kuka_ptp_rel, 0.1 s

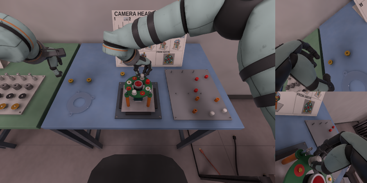R joints 119 20 -107 83 -118 112 -73, 490 -20 131, -5 -1 -100, 41 -91 -1, 11, tips 13 25 104, 20 48 105, 5 50 105. L joints 93 91 -76 133 96 -95 116, 447 285 203, 0 -1 -100, -94 -34 0, 25, tips 13 -13 91, 13 -66 91, 5 -36 63. Torso joints 251. Base. Head 0 48. Camera 132 2 508, 57 0 -82, 0 -100 0

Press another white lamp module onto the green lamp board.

R: PTP_REL {A1 -0.37, A2 -0.13, A3 -0.12, A4 -0.16, A5 -0.14, A6 -0.28, A7 0.19}
R: GRIP(0.0)
L: GRIP(25.3)
